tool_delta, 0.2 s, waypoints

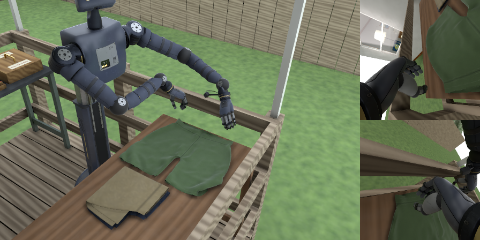R 7 1080 1616, 1 100 -5, 96 0 27, 20, tips 15 29 124, 21 65 125, 4 64 125, -12 65 122, -28 67 109. L 280 1080 1440, 37 91 -21, 25 12 96, 36, tips 15 -21 124, 21 -72 125, 4 -72 125, -12 -72 122, -27 -75 109. Base. Camera 1224, 1 59 81, 100 -2 0

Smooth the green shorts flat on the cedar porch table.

R491495496499501502502t500498500i500500500m500501500r500501500l500502500 L500499495500501498501t500500500i500500500m500499500r500498500l500499500 B500500500
